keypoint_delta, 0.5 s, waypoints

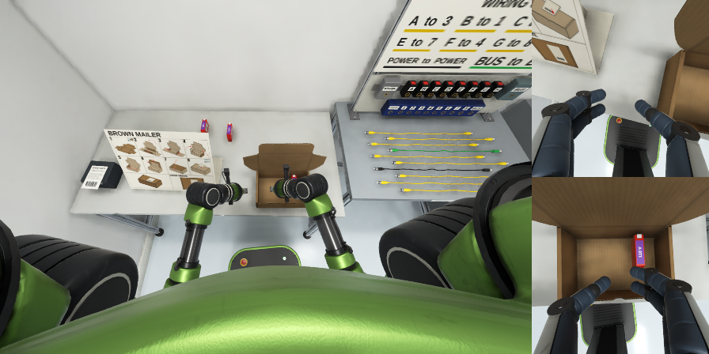R 74 757 305, 7 92 39, 99 -9 5, 27, tips 0 -22 145, 12 21 147, -12 21 146. L -144 755 287, -15 92 36, 99 11 13, 40, tips 0 29 145, 12 -28 146, -12 -28 147. Base. Camera 1678, 0 91 42, 100 1 0

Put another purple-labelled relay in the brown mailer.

R495500500506500500498500500t500500500i500500500m500500500 L495500499507500502497500502t500500500i500500500m500499500 B515610482
